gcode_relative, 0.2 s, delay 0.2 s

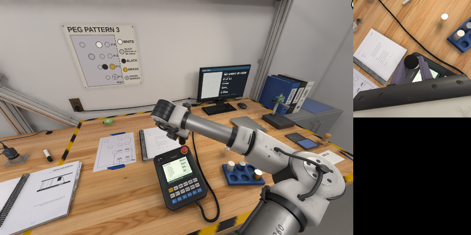R 697 -196 1100, 39 -42 -82, -74 -67 -1, 30. Base. Head -18 32. Camera 255 -28 1490, 81 -26 -53, -31 -95 0

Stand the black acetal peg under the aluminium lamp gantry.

G91 G1 X24.9 Y38.8 Z-7.9 A0.1 B0.1 C1.3 S0.1
